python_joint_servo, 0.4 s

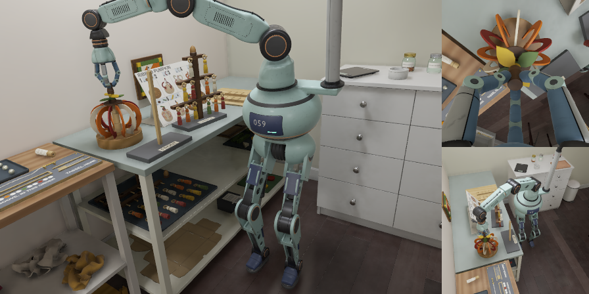R joints 60 54 45 6 78 -165, 330 -581 1015, -1 1 -100, -24 97 1, 17, tips 0 -16 146, 13 8 146, -15 9 146. Torso joints 288. Base. Camera 1178 566 1283, -75 -53 -40, -55 83 -7
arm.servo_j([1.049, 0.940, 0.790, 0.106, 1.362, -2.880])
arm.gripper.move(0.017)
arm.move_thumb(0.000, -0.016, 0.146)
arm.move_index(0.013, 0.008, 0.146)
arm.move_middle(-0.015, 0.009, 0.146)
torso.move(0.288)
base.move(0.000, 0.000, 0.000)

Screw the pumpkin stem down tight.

arm.servo_j([1.049, 0.938, 0.790, 0.106, 1.362, -2.880])
arm.gripper.move(0.001)
arm.move_thumb(0.000, 0.005, 0.133)
arm.move_index(-0.014, -0.008, 0.126)
arm.move_middle(0.011, -0.007, 0.127)
